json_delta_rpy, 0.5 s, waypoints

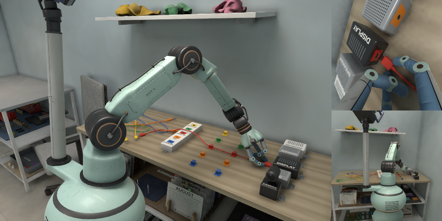R 467 -411 23, 0 -64 -77, 0 77 -64, 33, tips 0 28 102, 20 11 147, -19 11 146. Base. Camera -478 -604 622, 73 57 -37, 60 -80 -3

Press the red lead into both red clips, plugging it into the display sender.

{"arm": {"position": {"x": -0.2, "y": -0.1, "z": -3.5}, "thumb": {"thumb_x": 0.0, "thumb_y": -0.1, "thumb_z": 0.0}, "index": {"index_x": -0.1, "index_y": -0.3, "index_z": 0.1}, "middle": {"middle_x": -0.1, "middle_y": 0.1, "middle_z": 0.0}}, "base": {"forward": 0.0, "left": -0.1, "turn_left": 0.0}}
